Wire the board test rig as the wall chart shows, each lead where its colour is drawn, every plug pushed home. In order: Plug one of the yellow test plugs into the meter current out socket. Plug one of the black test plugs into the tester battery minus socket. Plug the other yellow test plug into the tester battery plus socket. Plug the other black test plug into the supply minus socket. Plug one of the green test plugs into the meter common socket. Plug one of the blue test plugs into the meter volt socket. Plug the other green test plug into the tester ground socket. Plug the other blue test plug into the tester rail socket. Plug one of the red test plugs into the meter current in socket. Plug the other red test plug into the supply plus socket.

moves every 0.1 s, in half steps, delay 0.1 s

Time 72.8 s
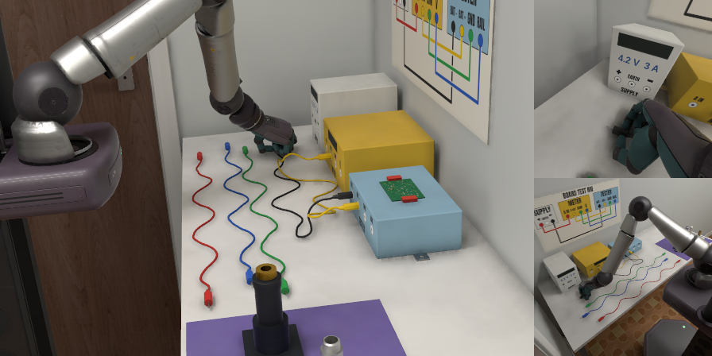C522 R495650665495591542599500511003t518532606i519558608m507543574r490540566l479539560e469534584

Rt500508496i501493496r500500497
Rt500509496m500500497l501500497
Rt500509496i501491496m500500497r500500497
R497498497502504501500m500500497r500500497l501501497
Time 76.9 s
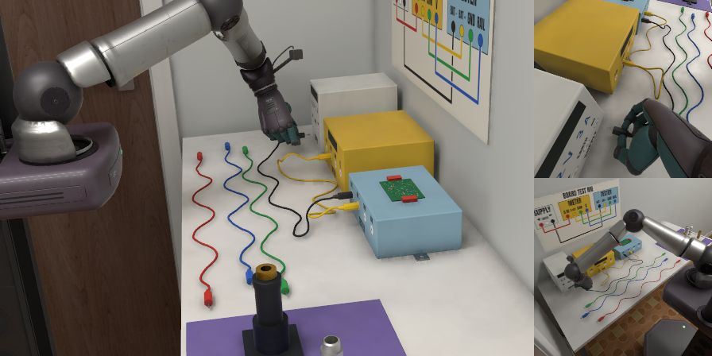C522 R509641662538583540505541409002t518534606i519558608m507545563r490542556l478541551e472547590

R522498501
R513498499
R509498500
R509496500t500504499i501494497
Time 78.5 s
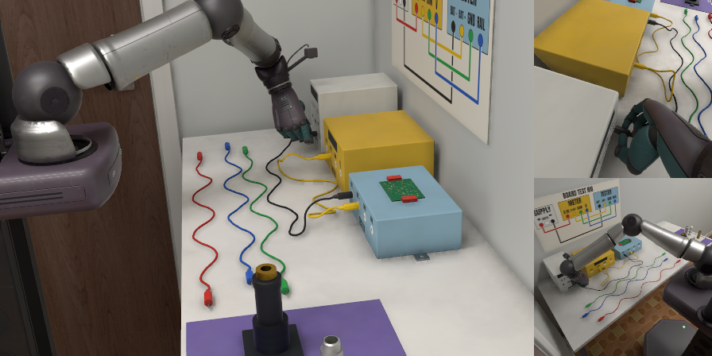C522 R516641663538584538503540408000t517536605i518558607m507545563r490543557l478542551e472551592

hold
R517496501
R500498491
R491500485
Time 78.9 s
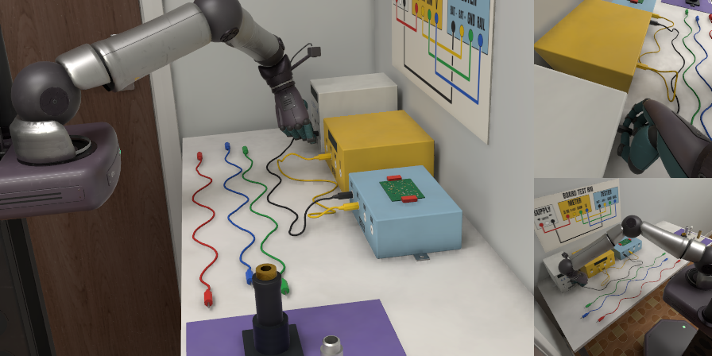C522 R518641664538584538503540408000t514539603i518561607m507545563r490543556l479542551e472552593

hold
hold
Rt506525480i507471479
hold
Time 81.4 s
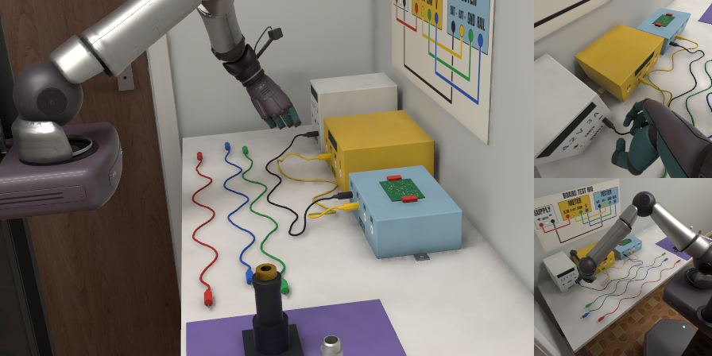C522 R504626660533575557547539421012t517528606i517566608m506543574r490540566l479539559e469530580

R447486492503452493500e493470460
R447490492502452494500
R447496492501452498500
R448500495498452499500
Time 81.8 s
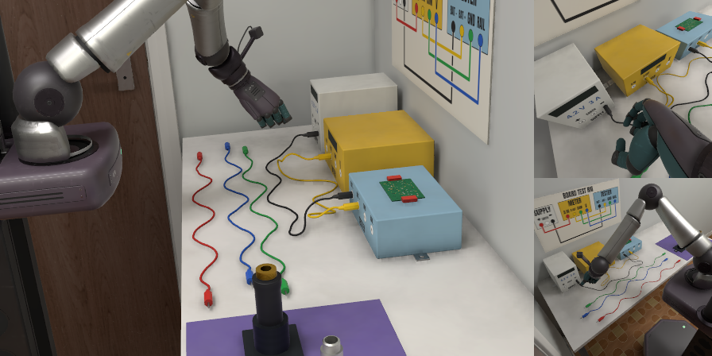C522 R495624659519573565569538438012t517528606i517566608m506543574r490540566l479539559e467524573

R450508494496452500500
R454512495496452500500
R457518494493452501500
R460522496491452500500
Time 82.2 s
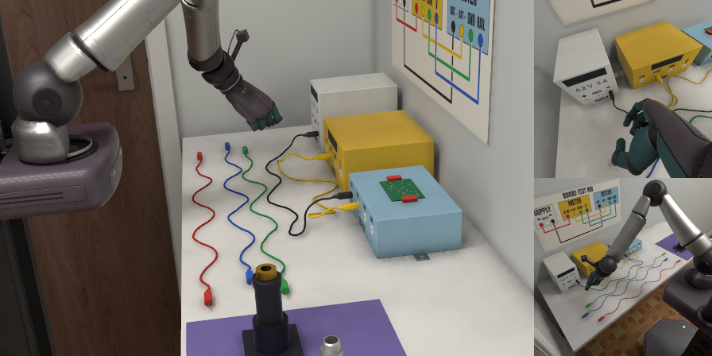C522 R486626658500575566583536459012t517528606i517566608m506543574r490540566l479539559e467522568

R465526496488454502500
R471530496488454502500
R475530498487454501500
R480530500487454501500
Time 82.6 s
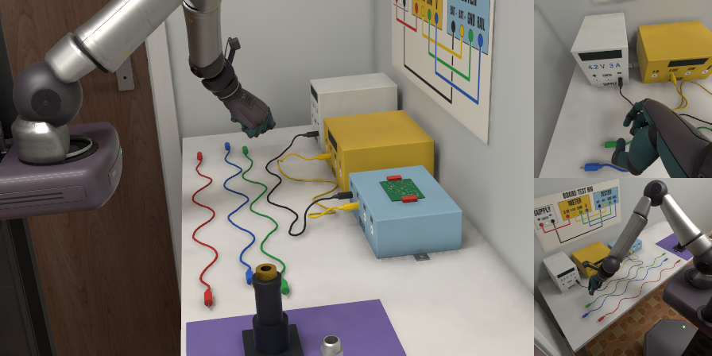C522 R480631658482579559592535480012t517528606i517566608m506543574r490540566l479539559e468522566

R485526504487454501500e512518503
R488524508486456498500e513520506
R492518508487462499500
R493512506490472498500
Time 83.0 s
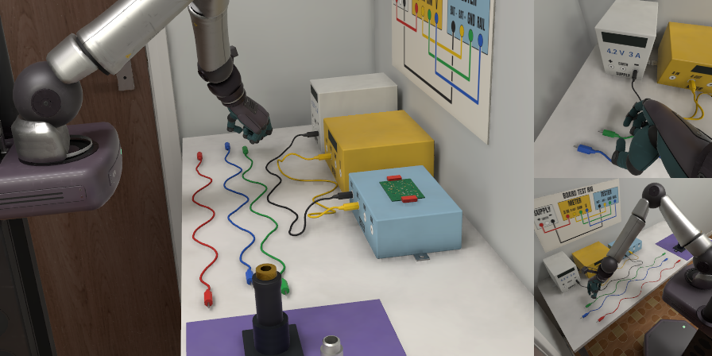C522 R477635658470583547594535500012t517528606i517566608m506543574r490540566l479539559e469525566

R494508504494482499500
hold
hold
R499498497500498500500
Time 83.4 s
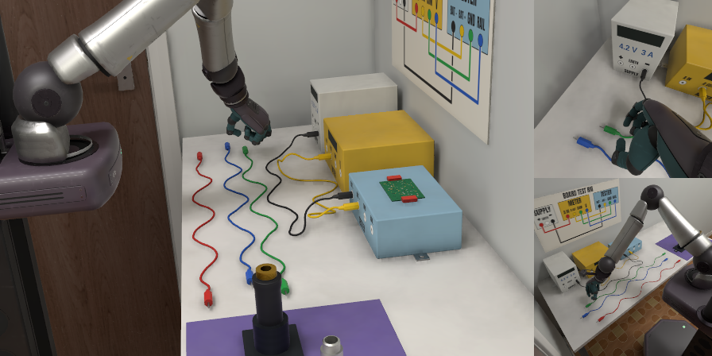C522 R476638659464585539593534511012t517528606i517566608m506543574r490540566l479539559e470527567

R499498497
hold
hold
R497506503501500494500
R496514509502500486500
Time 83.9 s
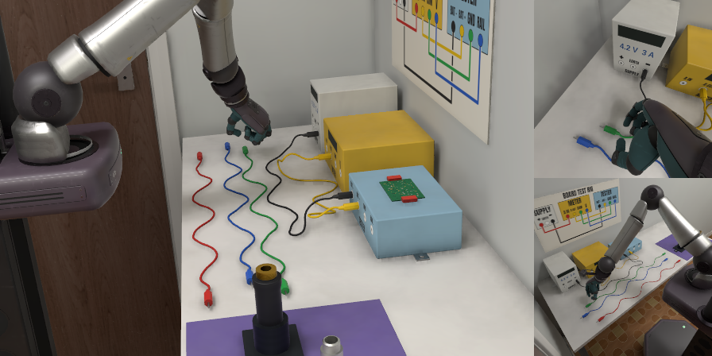C522 R476638659464585538593534511012t517528606i517566608m506543574r490540566l479539559e471527567

R495526517501500477500
R495534522503500468500
R494538524504500467500
R492536523505500467500
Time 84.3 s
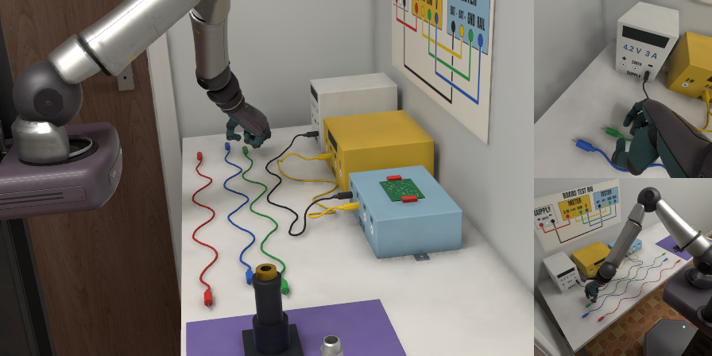C522 R476642661474588539596524511012t517528606i517566608m506543574r490540566l479539559e470529573

R495532515506500472500
R494526508504500476500
R497522501504500480500
R496516500504500486500
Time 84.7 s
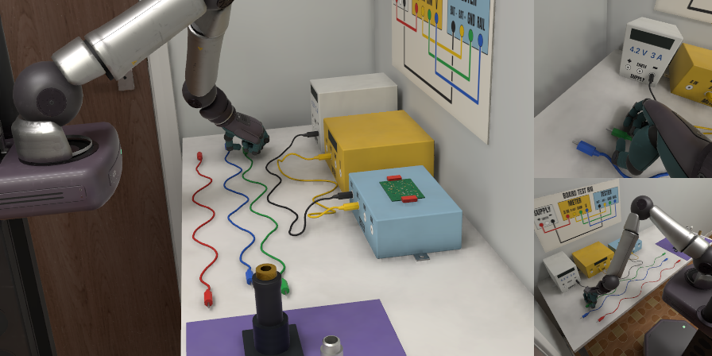C522 R476648665489591541599507512012t517528606i517566608m506543574r490540566l479539560e472536580

hold
R498502499502500496500
hold
hold
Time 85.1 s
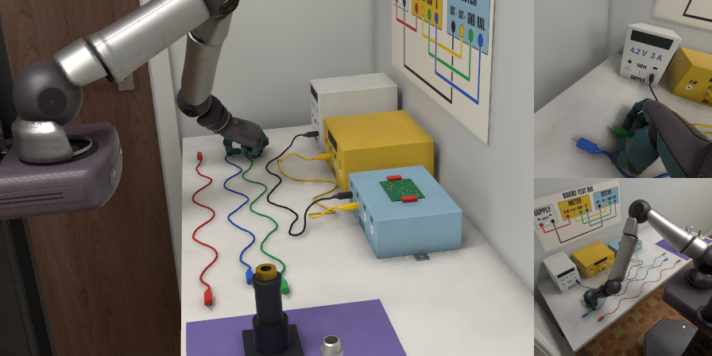C522 R476650665494590542599500512012t517528606i517566607m506543574r490540566l479539560e472539582

hold
Rt500505500i500495500
hold
hold
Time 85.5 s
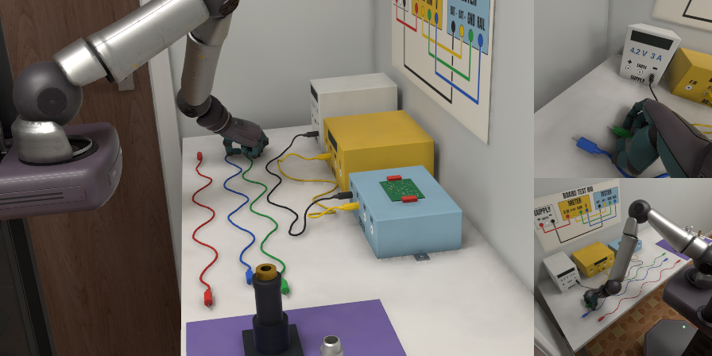C522 R476650665495590542599500512011t518528606i517565608m506543574r490540566l479539559e472539582

Ri501495500
hold
Rt500502500i501495500
Rt500498500i500499500
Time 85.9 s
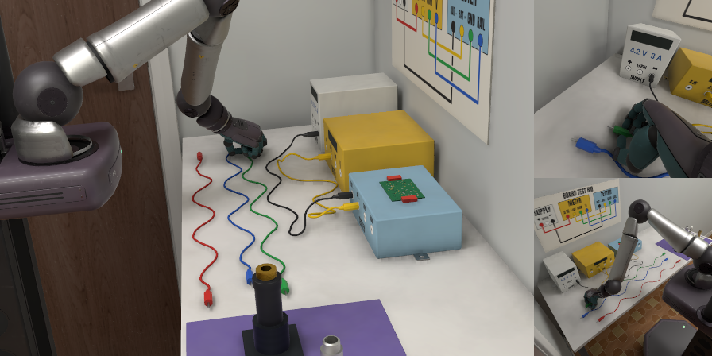C522 R476650665495590542599500512004t518533606i518560608m506543574r490540566l479539560e472539582

Rt500502499i500497498m500500499r500500499l500500499
Rt500506497i501494496m500500497r500500497l501500497
Rt501509496i502492495
Rt500506497i501494497m500500497r500500497l501501497
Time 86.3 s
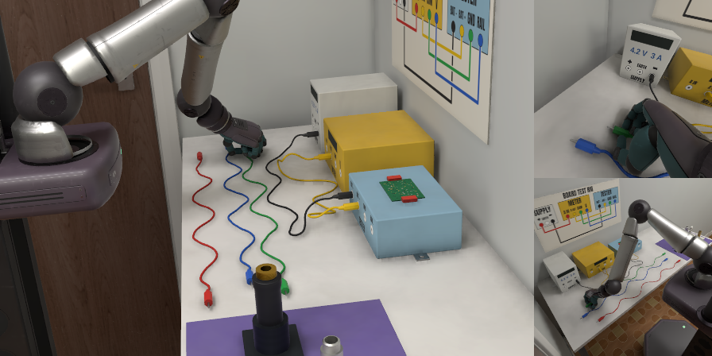C522 R476650665495590542599500512002t518533606i519558607m506543573r490540565l479539558e472539582

R499490497502506501500t500504499i500495499m500500497r500500497l501501497
R499480497504512502500t500503499i500496499m500500497
R498460495508522506500m500500497r500500497l500500498
R500444489512530507500m500500497r500500497l500500498
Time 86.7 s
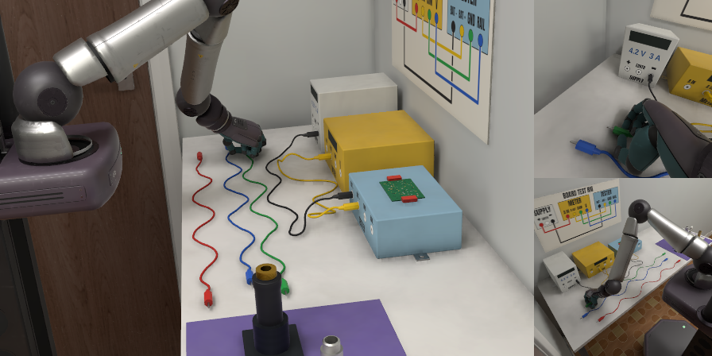C522 R476649665495590543599500510001t518534606i518558608m506543569r490540561l479540555e472538582

R506428481516538509500m500500497l500500498
R511422470518542510500
R516422459518544510500m500501498r500501499l500501499
R517424451518544508500e488454451
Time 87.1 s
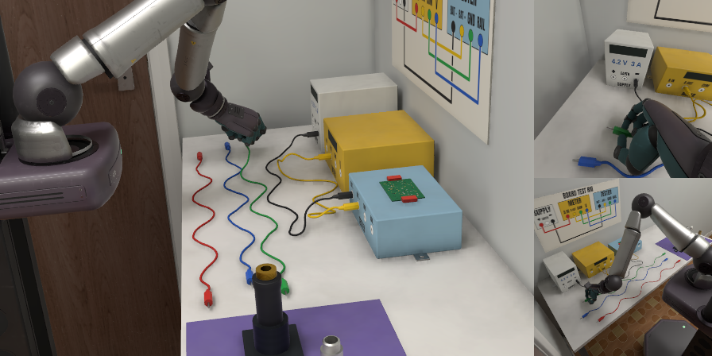C522 R477640663500587550600505493001t518534606i519558608m506543566r490540558l479540553e470532578

R523428442517546507500
R525434437517546507500i501495497m500501499r499501499l500501499
R530442430515546506500
R533448425512546507500r499501499
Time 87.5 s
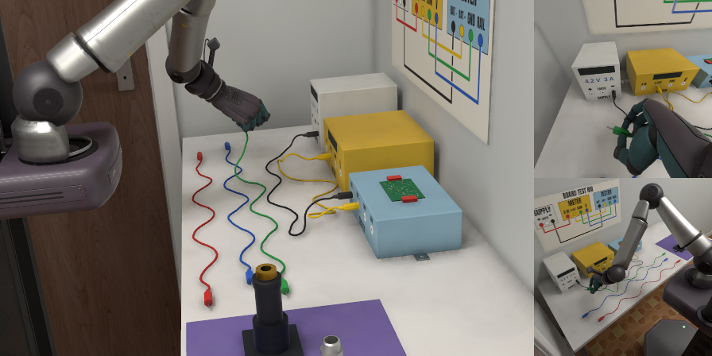C522 R481626654511581558593513465002t518534606i519558608m506545564r490541557l479541552e468523570

R533458418511546509500r500502499
R537466414509548508500
R539482410507548509500e488480447
R540494408507546509500e495490450
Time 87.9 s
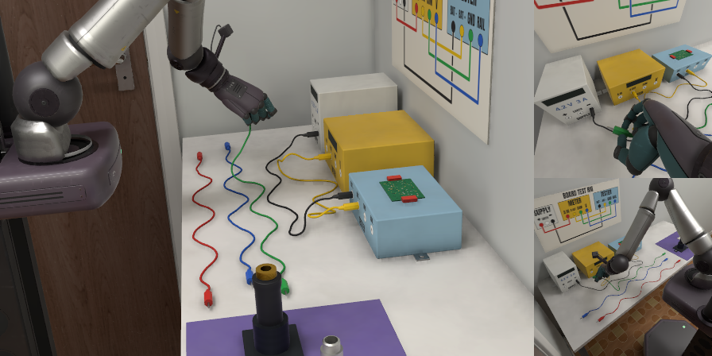C522 R488618641523577559579520442002t518534606i519558608m506545563r490542556l478542551e464517560

R540510408506546511500
R539524410505546513500
R537540414504546517500
R535552419505546519500
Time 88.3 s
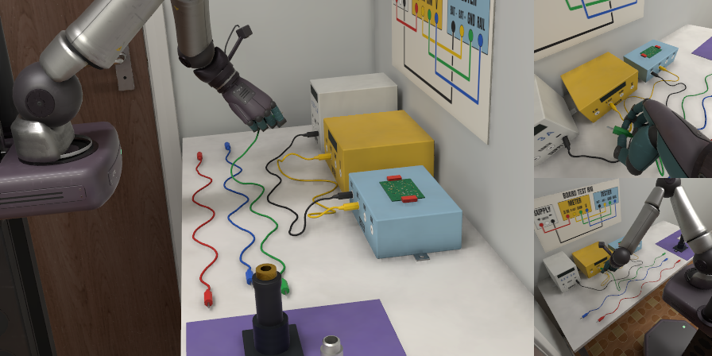C522 R495619626534577554559527424002t518534606i519558608m506545563r490543556l478542551e464516552

R532564427505544519500
R529574434506544520500
R529574449506542520500
R527570464506540520500
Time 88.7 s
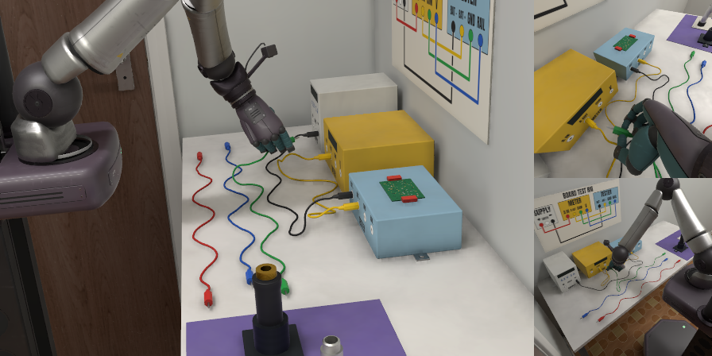C522 R502629613538580547534535413002t518534606i519558608m506545563r490543556l478542551e468521548

R524552480505532518500
R518534488503522512500
R511516496
R503506497501506503500
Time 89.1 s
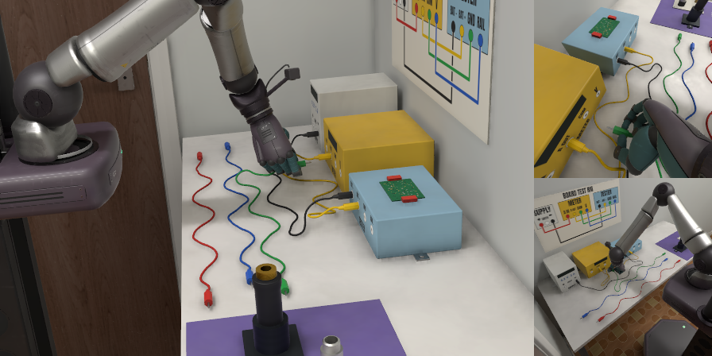C522 R506639608538582542512540409002t518534606i519558608m506545563r490543556l478542551e473529547

hold
hold
hold
R511500500
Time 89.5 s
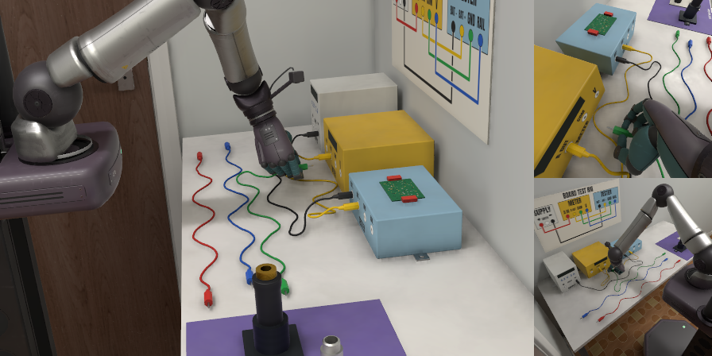C522 R507640608538583541509541409002t518534606i519558608m506545563r490543556l478542551e474530547

R523500501500502500500
R539500501499504502500e511520496
R547500503
R547500503501504503500
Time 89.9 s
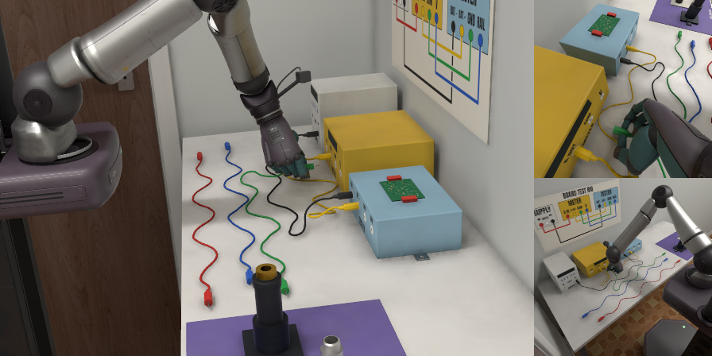C522 R511641609538583540507540409002t518534606i519558608m506545563r490543556l478542551e475531547

R542500503
R530500502
R522498501
R513498499
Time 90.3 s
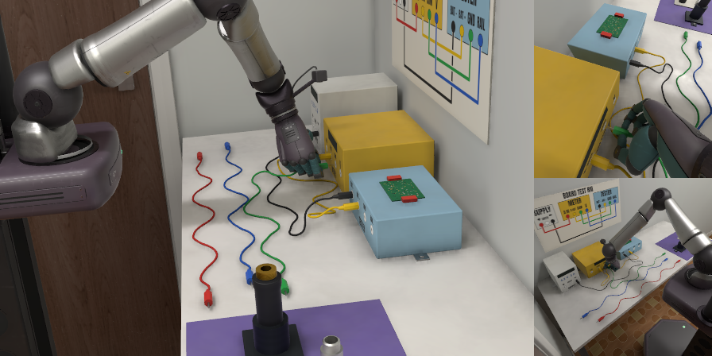C522 R518641609538583540506541409002t518534606i519558608m506545563r490543556l478542551e476534547

R510498498
R505498498
hold
Rt501504498
